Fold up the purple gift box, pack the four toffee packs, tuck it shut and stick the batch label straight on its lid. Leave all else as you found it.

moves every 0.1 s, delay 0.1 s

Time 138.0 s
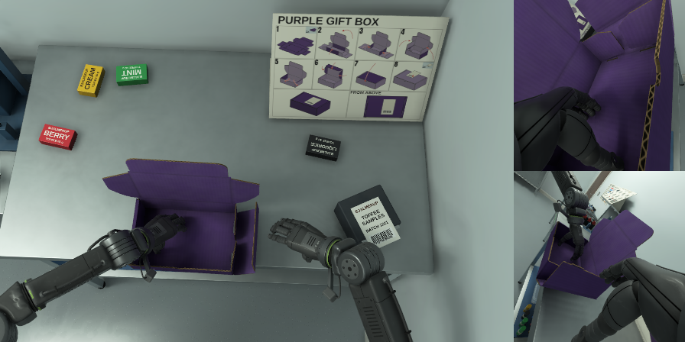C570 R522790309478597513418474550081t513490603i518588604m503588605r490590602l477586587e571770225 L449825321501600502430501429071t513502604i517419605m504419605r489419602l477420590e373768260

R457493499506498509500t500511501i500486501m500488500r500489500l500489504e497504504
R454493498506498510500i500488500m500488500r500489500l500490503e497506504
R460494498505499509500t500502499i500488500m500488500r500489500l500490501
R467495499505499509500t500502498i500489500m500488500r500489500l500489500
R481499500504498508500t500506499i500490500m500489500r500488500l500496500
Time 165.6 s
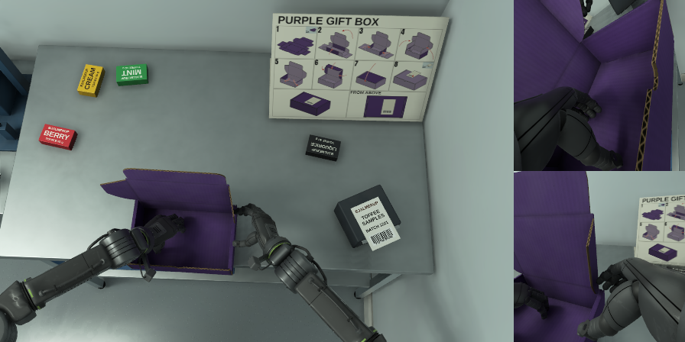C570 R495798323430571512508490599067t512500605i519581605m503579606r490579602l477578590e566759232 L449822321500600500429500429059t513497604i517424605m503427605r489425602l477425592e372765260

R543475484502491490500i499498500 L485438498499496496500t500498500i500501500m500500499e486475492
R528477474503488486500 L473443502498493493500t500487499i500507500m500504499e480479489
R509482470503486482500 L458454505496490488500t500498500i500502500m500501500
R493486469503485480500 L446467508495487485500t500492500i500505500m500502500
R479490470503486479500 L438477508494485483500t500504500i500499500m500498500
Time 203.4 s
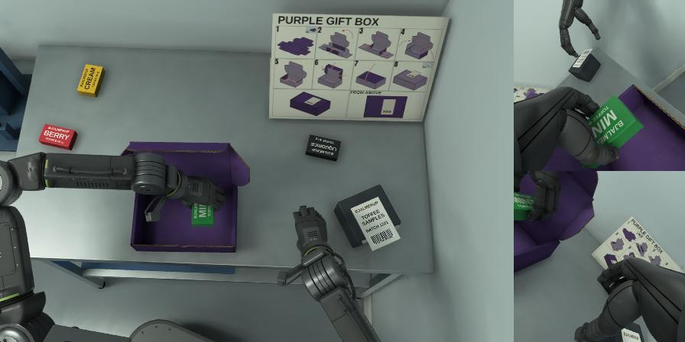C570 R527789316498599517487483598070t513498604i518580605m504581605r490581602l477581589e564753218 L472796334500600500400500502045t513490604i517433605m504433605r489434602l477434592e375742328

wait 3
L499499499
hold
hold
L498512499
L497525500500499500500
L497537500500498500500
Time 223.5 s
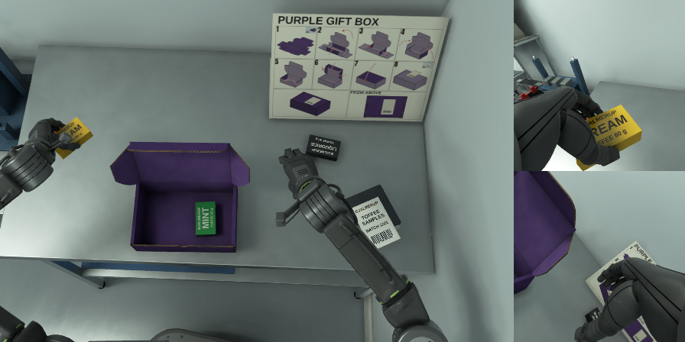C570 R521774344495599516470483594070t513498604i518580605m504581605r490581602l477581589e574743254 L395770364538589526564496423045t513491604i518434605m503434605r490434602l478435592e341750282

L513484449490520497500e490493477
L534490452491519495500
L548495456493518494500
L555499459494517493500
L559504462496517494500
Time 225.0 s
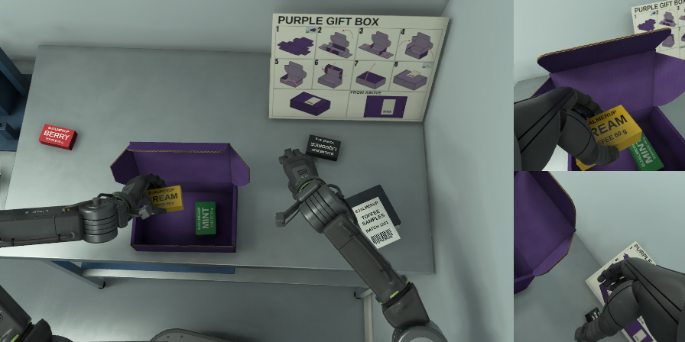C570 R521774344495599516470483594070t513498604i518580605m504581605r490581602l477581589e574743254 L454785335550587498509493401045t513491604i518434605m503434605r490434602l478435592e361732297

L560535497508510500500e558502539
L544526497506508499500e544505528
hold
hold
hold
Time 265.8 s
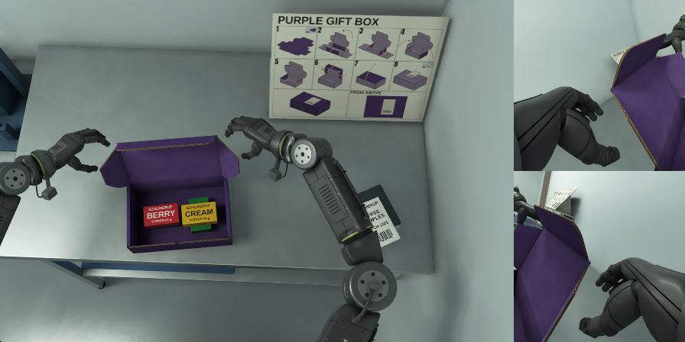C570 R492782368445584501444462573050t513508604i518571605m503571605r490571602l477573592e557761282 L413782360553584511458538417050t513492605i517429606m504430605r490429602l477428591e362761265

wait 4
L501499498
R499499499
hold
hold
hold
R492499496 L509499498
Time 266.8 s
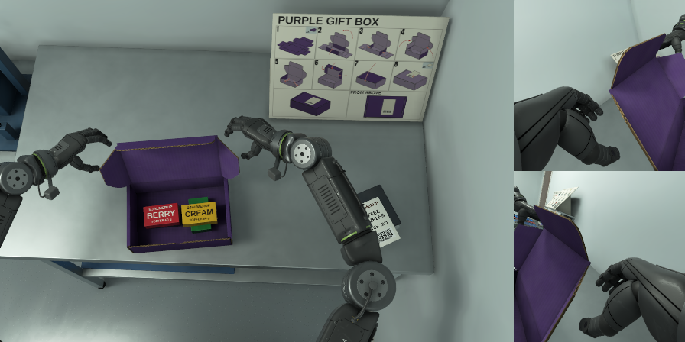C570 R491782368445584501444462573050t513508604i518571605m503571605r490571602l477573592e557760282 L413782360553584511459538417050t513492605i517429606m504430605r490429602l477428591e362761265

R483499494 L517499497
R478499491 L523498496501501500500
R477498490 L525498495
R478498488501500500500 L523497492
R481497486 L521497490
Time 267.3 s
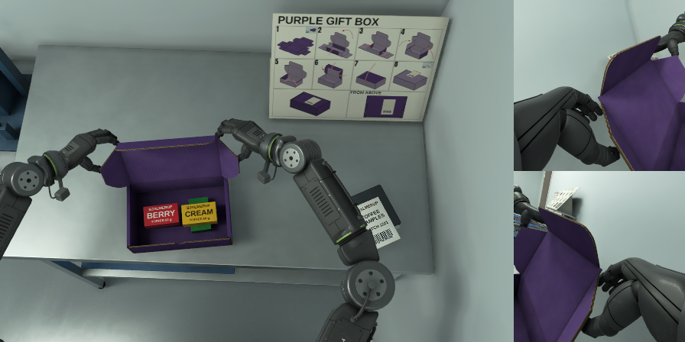C570 R484782365445584501444462573050t512508604i518571605m503571605r490571602l477573592e556759283 L421782359553584512458538418050t513492605i517429606m504430605r490429602l477428591e363760265

R484497483 L518497486501500500500
R488497480501500500500 L515498483
R491500477502500501500 L512500479502500500500e490493490
R494502475t502501501 L510502476
R497506472502500501500t503501501 L508506473502500500500t502498500
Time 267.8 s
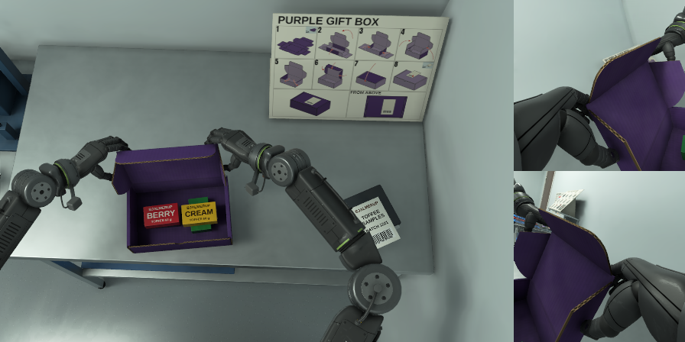C570 R480782358445584503444460573051t510507604i518571605m503571605r490571602l477573592e560758280 L426782353553584513458540418051t511493604i517429606m504430605r490429602l477428591e360758262

R499509470503500500500t504502501 L506509471502500500500
R500511470503500500500e518496485 L505511470503500500500
R501512469503500500500t505502500 L504512469503501500500t503498500
R501512469503500501500t505501500 L504512469503501500500
R501513470 L503513470503500500500
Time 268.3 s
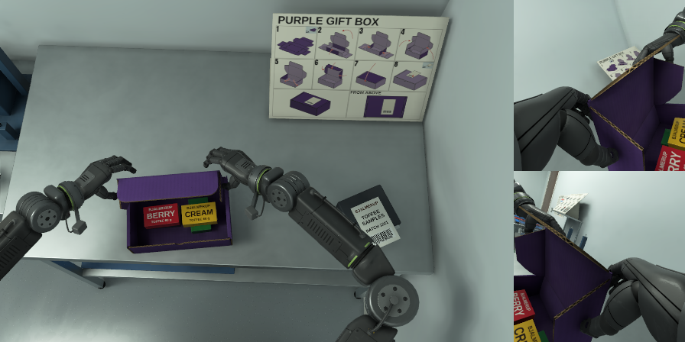C570 R480786347445583507444457571050t512508605i518571605m503571605r490571602l477573592e568756274 L428786343553583517458543420050t511492604i517429606m504430605r490429602l477428591e353757255

R501516472503499501500 L503516472503500500500t504499500
R501520475t504501500 L503519475503500500500e492498489
R501522478503500500500 L503522478e494501492
R501522482503500500500t503500500 L502522482502500500500t503500501e495500493
R502521485503500500500 L502522485503500500500e497501496
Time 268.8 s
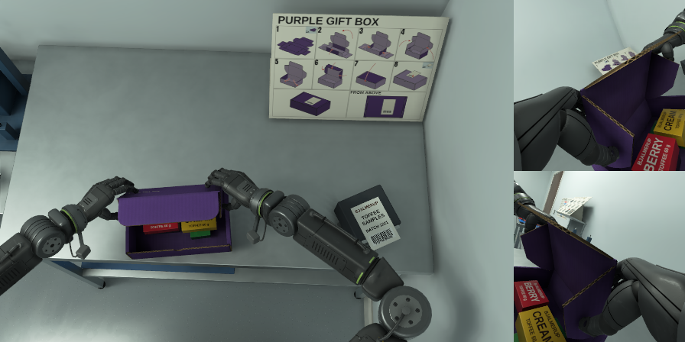C570 R480793338444583510444454569049t514509604i518571605m503571605r490571602l477573592e573756269 L429793334553583520458546422049t513491604i517429606m504430605r490429602l477428591e349756250

R502520487 L501520487e498501497
R501514491 L501514491t502501500e499502499
R500508494501500500500t501499500 L501508494i500502500e500501500
Ri500499501 Le500500500
Ri500498501 Li500503500
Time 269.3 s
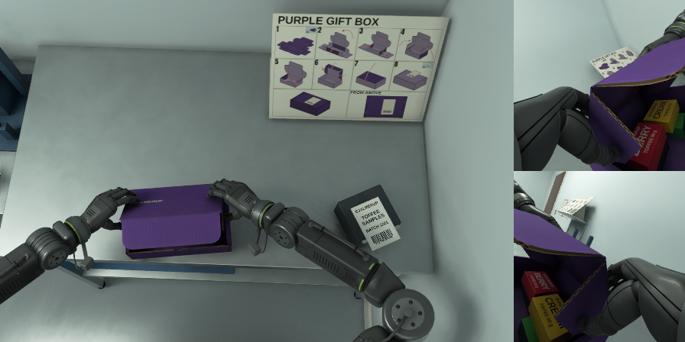C570 R481798336444582512444452568051t514508604i518572605m503571605r490571602l477573592e574758268 L429798331553582522458547423051t513492605i518428605m504430605r490429602l477428591e349756249

Rt501499500
Li500504500
R501498499t501497500i500501500m500502500r500503500l500501500 Lt501499500
R507490500t501497501
R514478501t501497501i500502500l500502500
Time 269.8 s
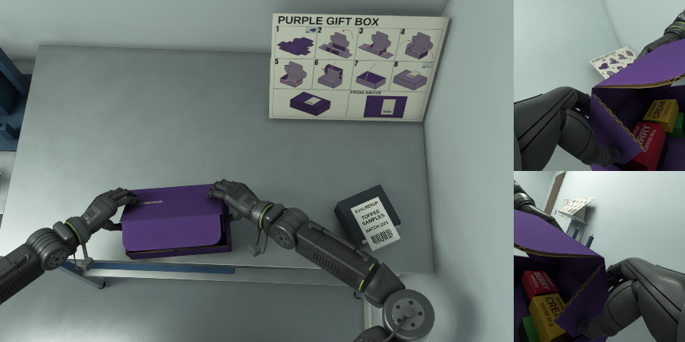C570 R481798336444582512444453568054t513505604i518572606m503573605r490573602l477574592e574758268 L429798331553582522458547423051t513493605i518428605m504430605r490429602l477428591e349756249

R518463499499501498500t501498500
R517450496498502495500t499500499e506478488 Li500504499
R510442492495503490500e500459489
R502440488492505486500t499501500e491450494
R488449484490508483500 Lt501498500i500504500
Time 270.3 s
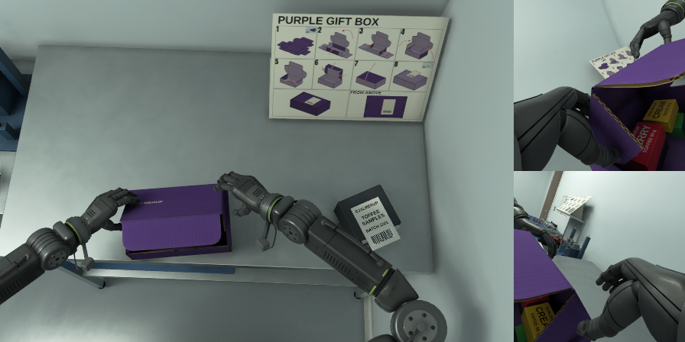C570 R487780334451587509442460571056t513504604i518573606m503573605r490574602l477574592e576749263 L429798331552582522458547423051t513493605i518429605m504430605r490429602l477428591e349756249

R476462483488510482500
R463479482487512483500 Li500505501
R454492481487513484500 L500500499
R448501481487514484500e440450518
R444506480487514485500e433454518 Lt501498500
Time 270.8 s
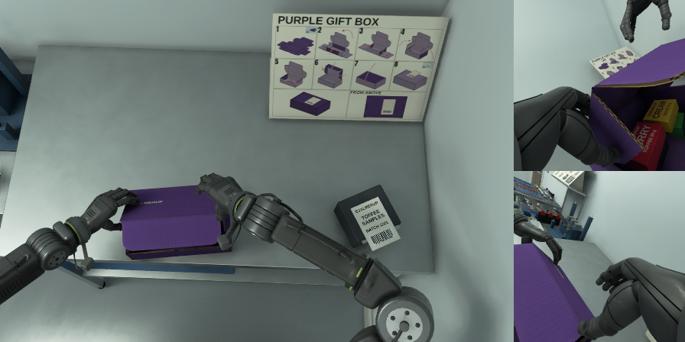C570 R474772327473596499448487584056t513505605i518574606m503573605r490574602l477574592e561728267 L429798331553582522458547423051t513492604i518429605m504430605r490429602l477428591e349756249

R443508480487514485500
R444511481487514486500 Li500506500
R454518484490511488500
R467525488493508492500 L500499499
R481529492496505495500 L494490499
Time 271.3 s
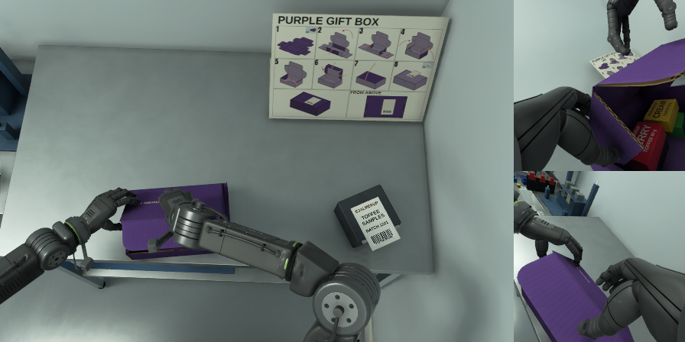C570 R454778320490598486462509592056t513505605i518574606m503573605r490574602l477574592e536717273 L429798331553582522458547423051t513492604i518429605m504430605r490429602l477428591e349756249

R492528495498502498500e482503508 L488481500
R498520497 L485473502500503503500t500497500i499506500
R500512498 L485471505500506507500t499499500i499499500
Rt500504500m500499500r500496500l499497500 L491479511500510511500t499501500i500496500
Rt500508500i500498500m500498500r500495500l499497500 L496491517500512514500
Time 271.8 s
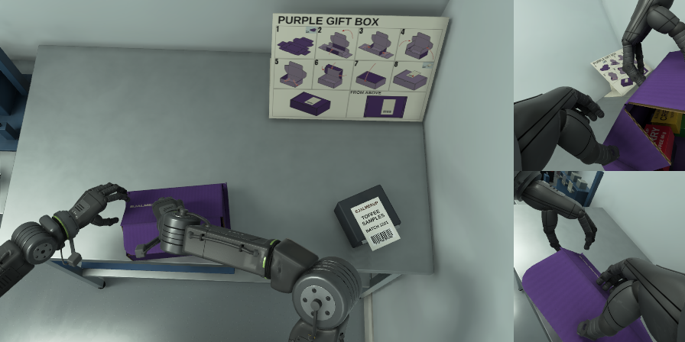C570 R452785319491598485464511593057t513504605i518574606m503573605r490573602l477573592e532718275 L423790332549585519451544425047t513490604i517432606m504430605r490429602l477428591e347759247

Rl500498499 L501501520500514516500i500497500e519500527
Rt500508500i500497500m500497500r500497500l500500499 L502506522500515518500e523498530
Ri500497500m500497500r500497500l499500498 L503508522500515518500e526495531
Rt500503500m500497500r500497500l499499498 L504509522500515518500e529496532
Rt500501500i500499500 L504509522500515518500
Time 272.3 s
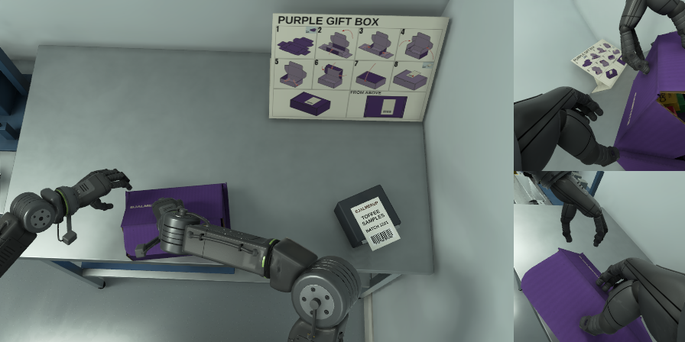C570 R452785319491598485464511593048t513511605i518571606m503571605r490567602l477567592e531718275 L423793341531594510429530436050t513492604i517430606m504430605r490429602l477428591e355758258

Rt499500500 L504509522500515518500
Rt500499500 L504509522500515518500
L504510521500514519500
Rt500499500i500501500 L504510521500514519500
Rm500499500 L504509520500514518500
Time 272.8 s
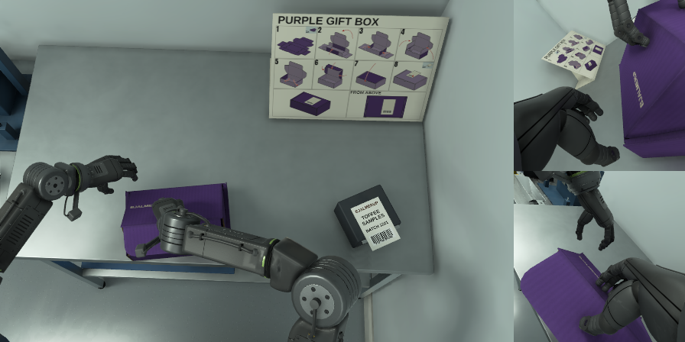C570 R452785319491598485464511593049t513510605i518571606m503571605r490566602l477567591e531718275 L423797350509599505413510453050t513492604i517430606m504430605r490429602l477428591e369757270

Rt499499500 L503506514500510513500
hold
L501501502
hold
Rt500499500
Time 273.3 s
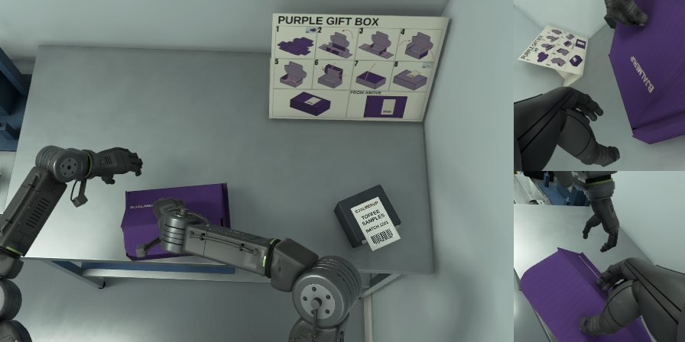C570 R452785319491598485464511593050t513509605i518572606m503571605r490566602l477567591e532718275 L423799353498600505408500461050t513492604i517430606m504430605r490429602l477428591e377757274

hold
L501502498t500503500i500497500m500497500r500497500l500497500
L501517495l501498501
L500533491t500503500m500497500
L500543489e491517497
L500542488l500499500
L501534488
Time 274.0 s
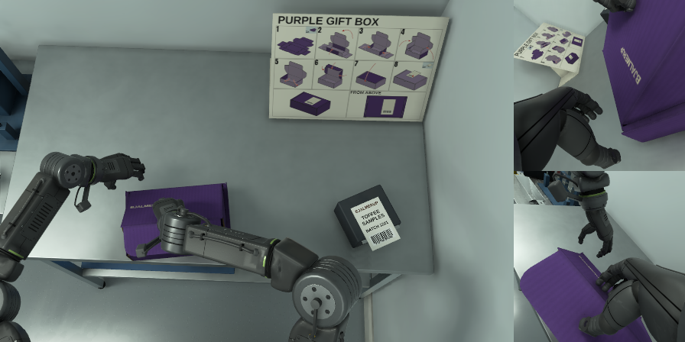C570 R452785319491598485464511593051t513509605i518572606m503571605r490566602l477567591e532718275 L423808351498600505408500460056t513495604i517427606m503426605r490426602l477426592e374761273

R501501499501501500500 L501523488
R502505500507501502500 L501513490
R502510502514502505500e502497497
R502514504516501506500e504503502 L501502497
R501516508514501506500e503509506
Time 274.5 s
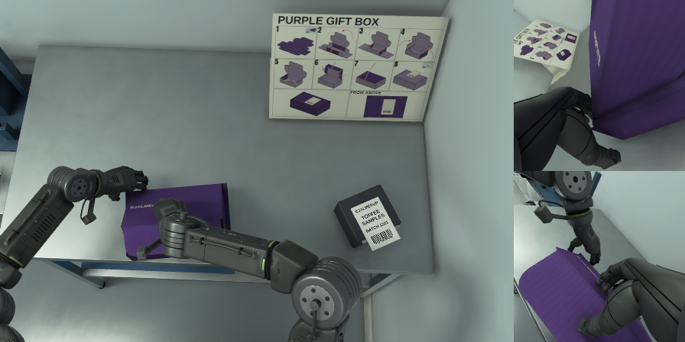C570 R452787320488599493466503594051t514507605i518572606m503570605r490566602l477567591e532717274 L424816348498600505408500460056t513495604i517427605m503426605r490426602l477424591e371763272

R499518514507500503500e498513511
R498519518501499501500t498498500i500501500m500504500r500508500l500508500e493515513 Li501500500
R499521514502500501500e496517514
R501523506506501502500t497502500e503521514
R503523497512502504500t497506500
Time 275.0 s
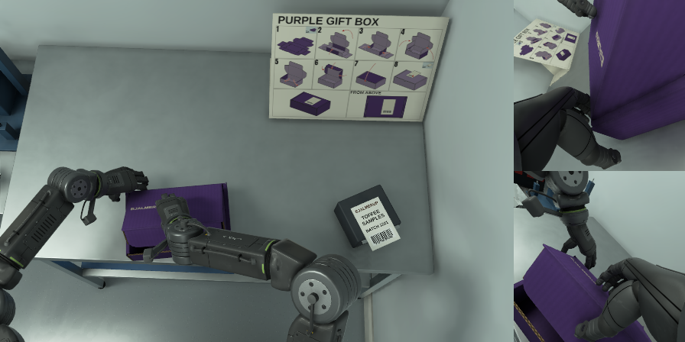C570 R452794325485599501466494594062t514498604i518573606m503573605r490573602l477575591e532722278 L423816348498600505408500460056t513495604i517426605m503426605r490426602l477424591e372764272

R503521491516502506500t498509500
R503519488518502507500t497510500
R503517487517502507500t497510500
R502515486514502506500t497510500
R502513486510501505500t498509500
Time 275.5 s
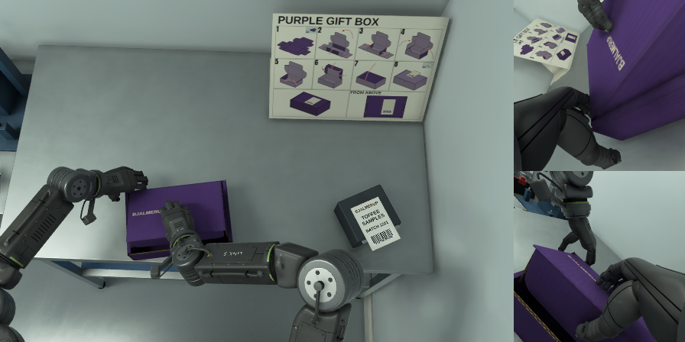C570 R453802322479596520469474592060t513502604i518574606m503575605r490574602l477575591e536731283 L423816348498600505408500460056t513495604i517426605m503426605r490426602l477424591e372764272

R501509489t498509500m500498500
Rm500496500
Rt499509501m501494500 Li502500499
Ri500496500m501493500
Rm501491500
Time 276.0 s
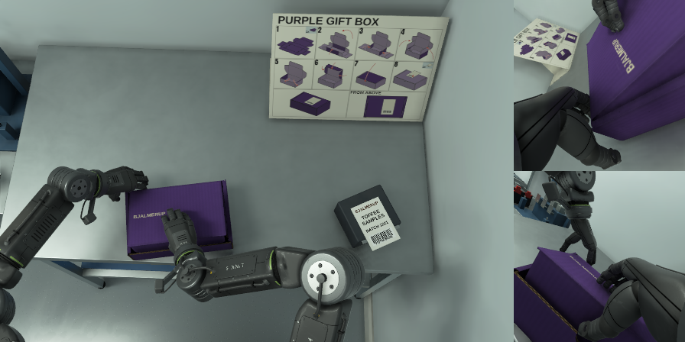C570 R453804320476593527471467590060t511504604i518576605m503579605r490575602l477575591e536734284 L424816348498600505408500460056t513495604i518427605m503426605r490426602l477424591e372764272

Li501499500
R501500499499500499500t500503500i500501500m500496500r499504500l500505498
R501498499494499496500t500500501i500505500m500498500r500506500l500506498e494488496 L501499498i501499501
R501496499489497492500t501499500i499505500m500499500r500506500
R501494499484496489500t500500501i499505500
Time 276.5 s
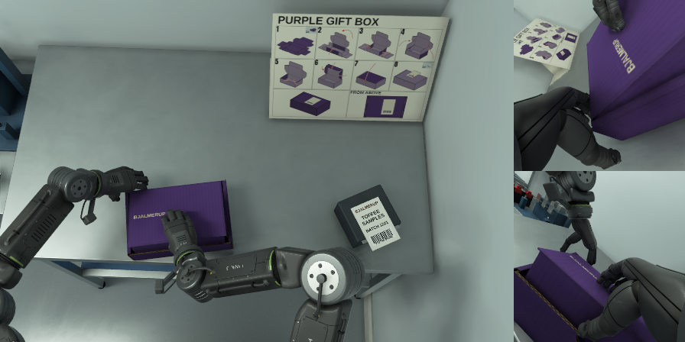C570 R453804320478594524470470590063t512502605i518578605m504578605r489579602l477580590e535731283 L424816348498600505408500460056t513495604i518426605m503426605r490426602l477424591e372764272

R501493498482496488500t500499500i500502500m500499501e487477490
R501497498482497489500t500498500m500499501e490488495
R500503496483497491500t501496499
R500509496488498494500 Li499500500
R500513496
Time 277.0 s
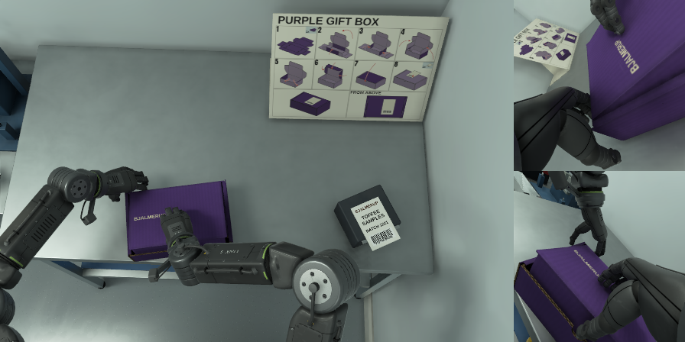C570 R454803319492600502463495593069t512500605i518581605m503581605r490581602l477581589e532726281 L424816348498600505408500460056t513495604i519426605m503426605r490426602l477424591e372764272

R500514496
R500513497
R501510497499500500500
hold
hold
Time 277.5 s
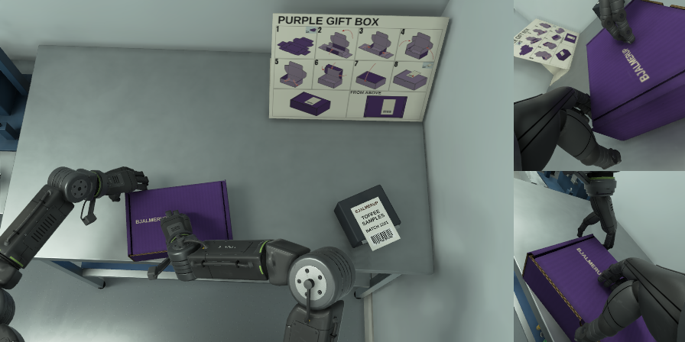C570 R454807318494600498462499593070t513498604i518581605m503581605r490581602l477581589e531728282 L424816348498600505408500460056t513495604i518426605m503426605r490426602l477424591e371764272

Li500501500
hold
Rm501495500
R501500499 L500497499
R501488499 L500483499
R500473499m500495501 L500467499
R500460499m500500501 L501454498
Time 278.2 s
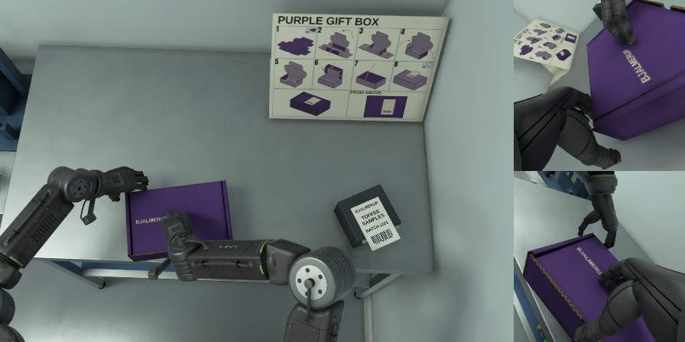C570 R454806318494600497462500593069t513498604i518581605m504578605r490581602l477581589e532726281 L423814348498600505408500460056t513495604i517427605m503426605r490426602l477424591e371762272

R500456498m499503500e506480485 L501448498
R501466498 L501447498
L501449499e507475500
L501463499e506481500
L501478499
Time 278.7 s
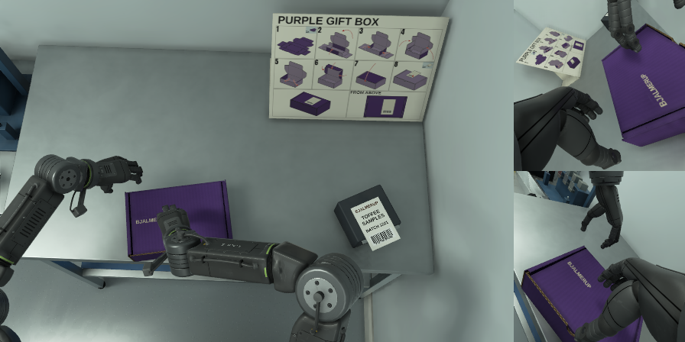C570 R454794317494600497462500593070t513498604i518581605m503580605r490581602l477581589e533721277 L424795348498600505408500460056t513495604i517427605m503426605r490426602l477424591e372753271

hold
R500499499
hold
hold
hold
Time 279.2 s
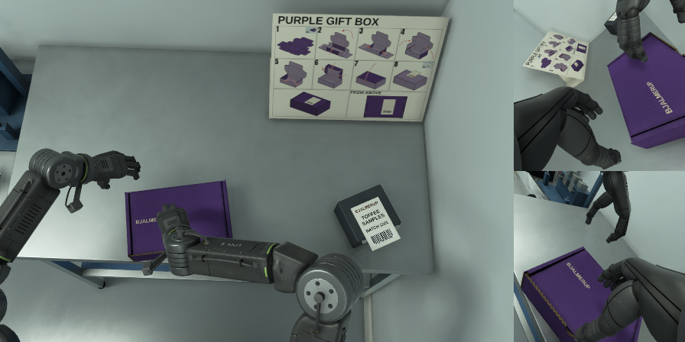C570 R454793318494600497462500593070t513498604i518581605m503580605r490581602l477581589e533721277 L424791348498600505408500460056t513495604i517427605m503426605r490426602l477424591e373752271

Rt500499500i499501500m500495499r500499500
Rt500496500i498504500m500477493r500485498l500494502
Rt500493499i496506499m501461475r501461484l503472501
Rt500493499i496506499m502464462r502456464l506453484
Rt500495499r501471458l505460464
Rr501489473l502481461
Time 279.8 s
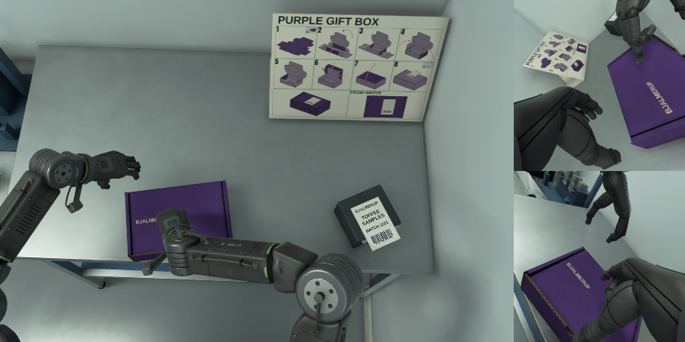C570 R454793318494600497462500593060t512490603i513588604m505538570r491535569l482535575e533721277 L424791348498600505408500460056t513495604i517427605m503426605r490426602l477424591e373752271

Rm501498494r501499488l500498478
Rm500500496r500500496l500502493
R501498502501500501500t500502501i500497501r500501497l500500497 L499499499500498500500t500497500i500502500m500503500r500503500l500503500
R504492517505499506500t500508501i500492501r500500498 L494499500499492500500t500492500i500508500m500508500r500509500l500508500
R507485534509498512500t500512501i500488501l500500498 L487499500498485499500t500488500i500512500m500512500r500512500l500512500
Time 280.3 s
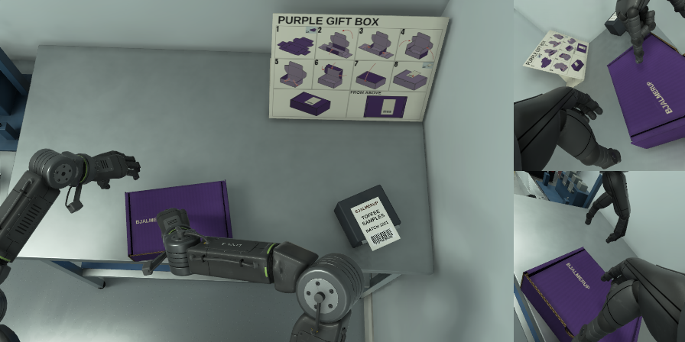C570 R454793319492600498462498593056t513491604i513584606m505537563r491534556l482533551e534721277 L423791348498600505409500458050t513492605i517429605m504429605r490430602l477428592e372752271

R513480548513496517500t500512501i500489500 L482500501497479499500t500488500i500512500m500512500r500512500l500511500
R518478554515495519500i500490499e534523502 L480500501497476499500t500490500i500512500m500512500r500512500l500512500
R525476556517495518500t500506499i500490500 L479499502497475499500t500490500m500511500r500510500l500510500
R532476555519495517500t500509500i500489500 L479499501497475499500t500491500i500506500m500505500r500505500l500505500
R539476553520495516500t500510500i500489500 L478499501497475499500t500496500i500504500m500504500r500503500l500503500
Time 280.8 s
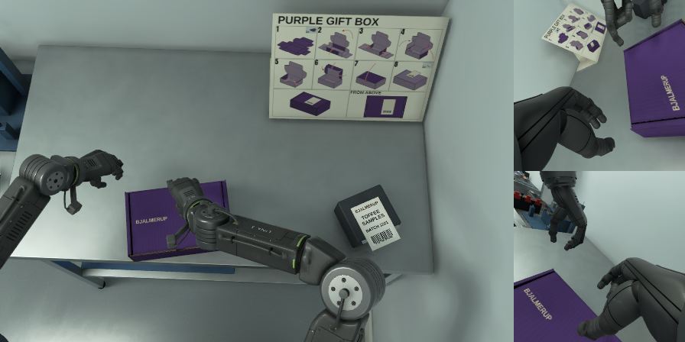C570 R460784340470594516460472587032t513507605i513566606m505537563r492534556l482533550e547729278 L415792349499600500426499433018t513476605i517445606m504447605r490446602l477445592e367749267

R546478551521494514500t500509500i500495500 L478499502497475498500i500501500m500501500e494489493
R554481546522494511500t500508500i500496500 L478499502497475498500t500496499i500504499m500503500
R560485541522494508500t500501499i500495499 L478499502497475498500t500498500i500501500m500501500
R565490534522494506500t501512497i502484496m500500498r500500498l500500499 L478499501496475499500t500499500
R569494528522493504500t500503500i499500500m501500500r500501500l501500500 L479499501496475499500
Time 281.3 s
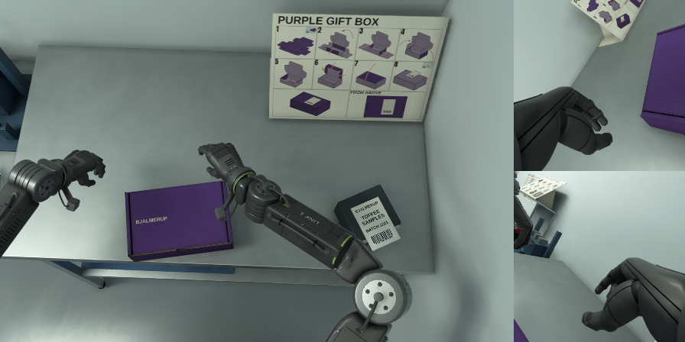C570 R479777359454581537459444572016t513517604i513554604m505537562r492534555l482533550e562742274 L407792350502600495452497412012t513473604i517448606m504449605r490448602l477446592e364745263

R572499521521493501500t500508499i500495499m500500499 L478499501497475499500
R573505514519493498500t499498501i498508502m500500501r500500501l500500501 L478500501497475499500
R573510506517492496500 L477500501497475499500
R572514499516492494500 L477499501497475499500
R571519493514492493500i500502500 L477500501497475499500e504491500
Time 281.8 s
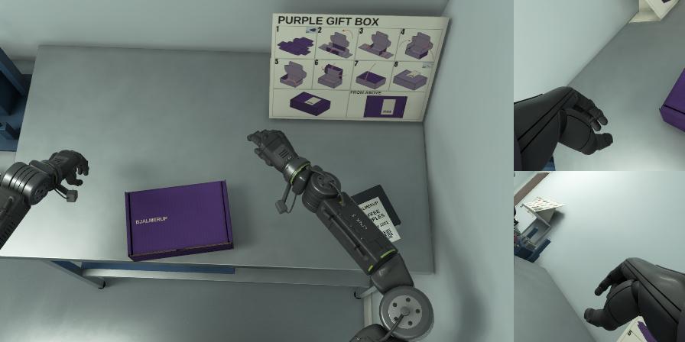C570 R507778365451570552452429551014t512520604i512558606m505537562r492534556l482533550e573750267 L398792351506599492485493401012t513473605i517448606m504449605r490448602l477446592e363742261

R570522488512492492500e521520480 L478499502497475499500
R568525483509491492500e520523479 L478499502497475499500
R563526481507492491500e518524480 L478499502497475499500
R546521484504494493500e511515487 L477500501496475499500
Re505508494 L478500501497477499500
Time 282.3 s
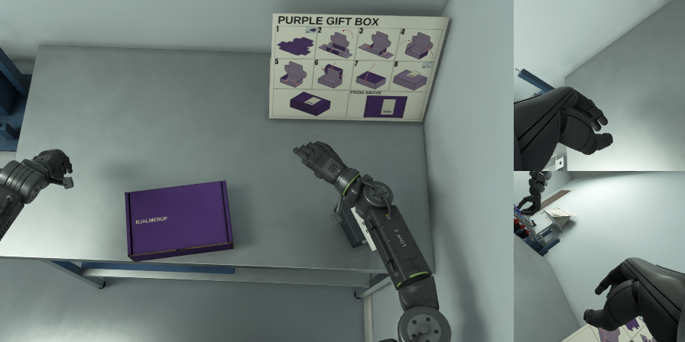C570 R532787360452568556440428535015t512520604i513558605m505537562r492534556l482533550e581758258 L390792352511599490518488402012t513473605i517448606m504449605r490448602l477446592e365739261

L483499500498483500500
L490499500499490500500e502503503
hold
R500499498
hold
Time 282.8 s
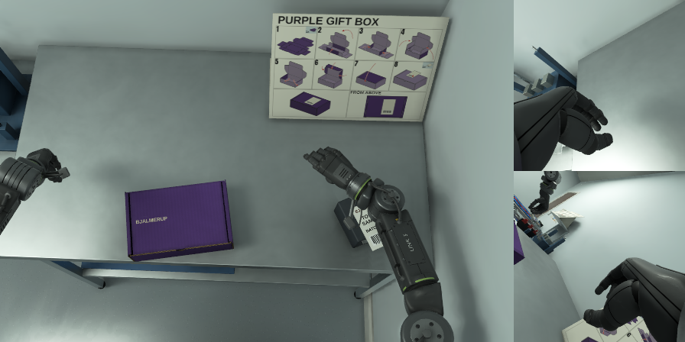C570 R535789359452568555438429534015t512520604i513558605m505537562r492534556l482533550e582758258 L386792352513599490532486406012t513473605i517448606m504449605r490448602l477446592e366739262

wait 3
R499499499 L499500499
R499498500
hold
L499500498
R499499499
hold
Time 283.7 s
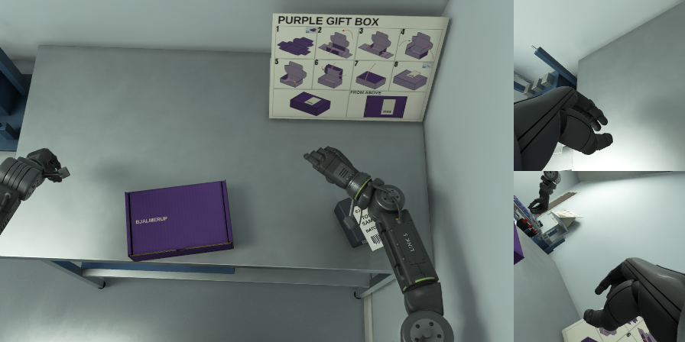C570 R535788359452568555438429534015t512520604i513558605m505537562r492534556l482533550e582758258 L386792352513599490532486406012t513473605i517448606m504449605r490448602l477446592e365739261

hold
B500501499
B503504490
B507511474
B512520457
B516526444
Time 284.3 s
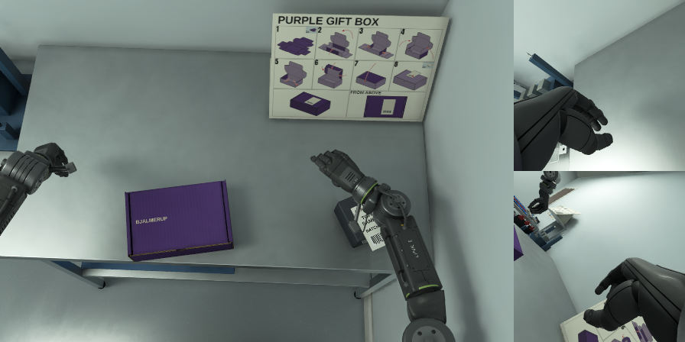C570 R542789356456568559441429539015t512520604i513558605m505537562r492534556l482533550e581758252 L393792359512599489526487404012t513473605i517448606m504449605r490448602l477446592e366740271

B518529437
B519529435
B517527439
B514522449
B510516465
